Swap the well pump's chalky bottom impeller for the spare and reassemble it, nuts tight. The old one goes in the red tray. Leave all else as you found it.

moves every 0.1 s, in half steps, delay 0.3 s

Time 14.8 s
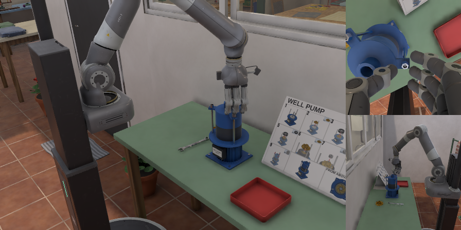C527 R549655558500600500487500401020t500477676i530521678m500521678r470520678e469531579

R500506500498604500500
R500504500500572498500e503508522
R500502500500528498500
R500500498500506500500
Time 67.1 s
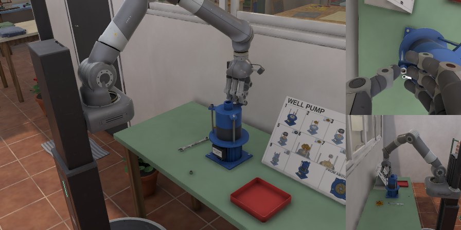C527 R560659587500600499455499411009t500483675i530511677m500516678r470513677e475541596

R500500498500398500500t500506498i500498499
R500500498500398500500r500499500
R500500498500400500500
R500500498500400500500
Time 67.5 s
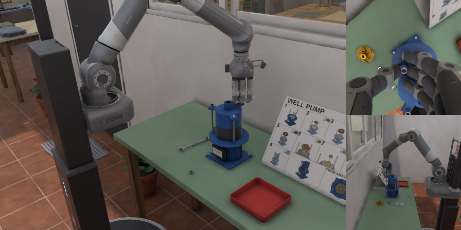C527 R560659587500600499522499402009t500484675i530510677m500516678r470511677e476538588

R500500498500398502500
R502498498500398502500
R502500500500400500500m500493498
R500500500502400500500
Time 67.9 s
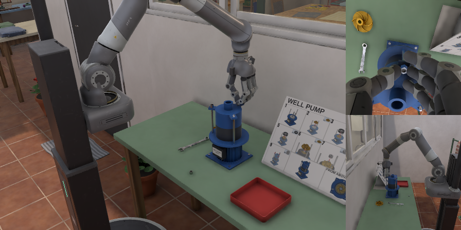C527 R560659587500600499584500446008t500484675i530509676m500516678r470510677e477537582

R500500500502400502500
R502500500500400502500
R502500500500398500500
R500500502500398500500
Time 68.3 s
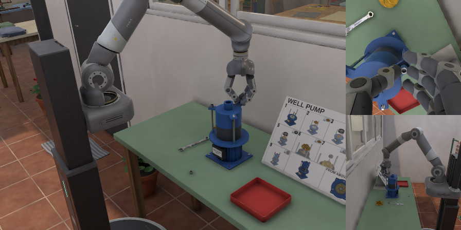C527 R560659587500600500598500520008t500485675i530509676m500516678r470510677e478537575

R500500500500398500500
R500500500500400500500
R500500502500400500500
R500500502500398502500
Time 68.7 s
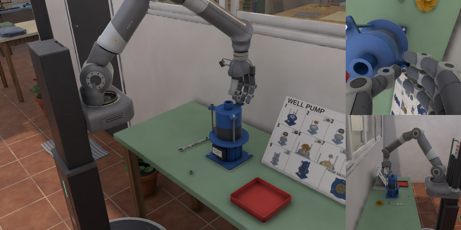C527 R560659586500600499547501588008t500484675i530509676m500516678r470510677e479537570

R500500502500398502500
R500500502500400500500
R498500500500400500500
R498500500500406502500
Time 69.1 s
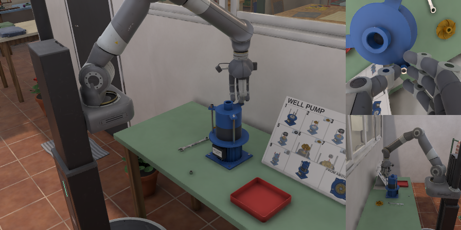C527 R560659586500600499472501596008t500484675i530509676m500516678r470510677e480537564

R498500500500442502500
R498500500502480500500
hold
hold
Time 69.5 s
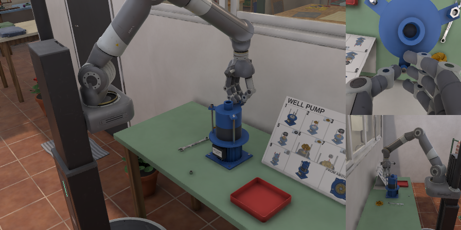C527 R560659586500600499422500562008t500484675i530509676m500516678r470510677e481538559

R498500500500504500500t500504498m500495498
R498500500500508500500t500501499m500498499
R498498500500518500500t500499500i500501500m500501500r500501500
R500494500500532500500t500498500i500503500m500503500r500503500
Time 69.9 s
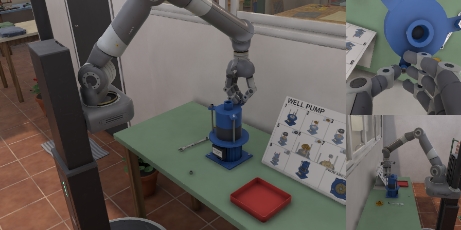C527 R560659587500600500419500559008t500484675i530509676m500516678r470510677e480538559

R500492500500562500500t500497500i500504500m500504500r500504500
R500492502500590500500t500496500i500505500m500504500r500505500
R500494500500604500500i500507501m500502500r500506501
R500496500500606500500i500506501r500505501
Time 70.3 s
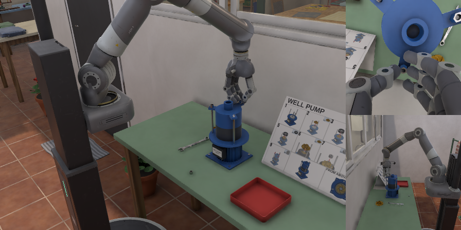C527 R560658587500600500439500579012t500482675i530511676m500518678r470512677e480537561

R500500500500604500500i500505502r500504501
R500500500500604500500i500503501
R500500500500604500500i500502501
R500500500498604500500t500499500r500501500
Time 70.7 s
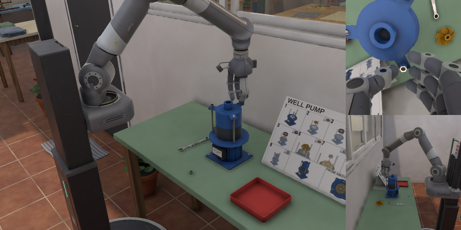C527 R560657587500600500505500600018t500479676i530517677m500520678r470517678e478536567

R500500498498604500500
R500500500500604500500
R500500500500604500500
R500500500500604500500
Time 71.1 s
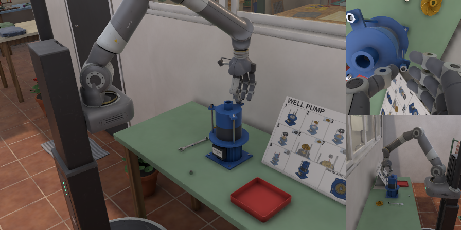C527 R560657587500600499581501558018t500478676i530519678m500520678r470519678e477536573

R498502500500606498500e497498521
R498502500500604498500
R500500498500604500500
R500500500500604500500
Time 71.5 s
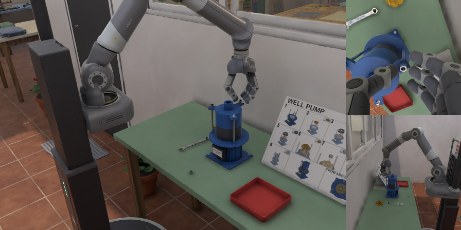C527 R560657587500600500598500482019t500478676i530519678m500520678r470519678e477536579

R500500502500604500500
R500498500500604500500
R500498500498604500500
R500500500498606500500
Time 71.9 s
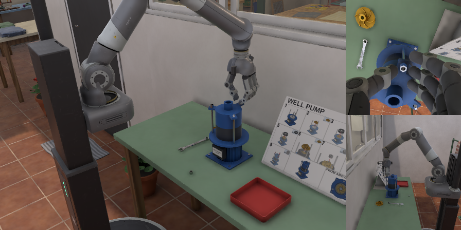C527 R560657587500600500564500423019t500478676i530519678m500520678r470519678e476537585

R500502500500604498500
R500502500500604498500
R498504500500604500500
R498508500500604500500
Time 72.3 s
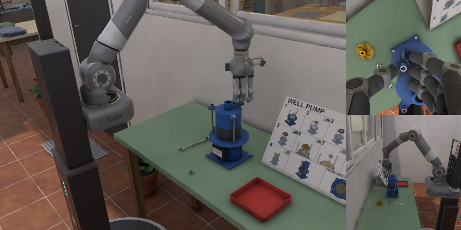C527 R560657587500600500479500402019t500478676i530519678m500520678r470519678e475538592

R500508500498604500500
R500508500498596500500
R500504500500560500500
R500502500
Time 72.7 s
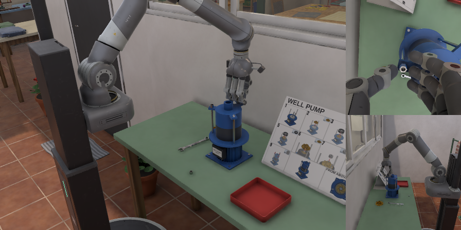C527 R560658587500600500420500440019t500478676i530519678m500520678r470519678e475542601

R500500498500502500500i500501500
Ri500502500
Rt500504500i500496500m500495499r500497500
R500500500500498500500m500494499r500496500
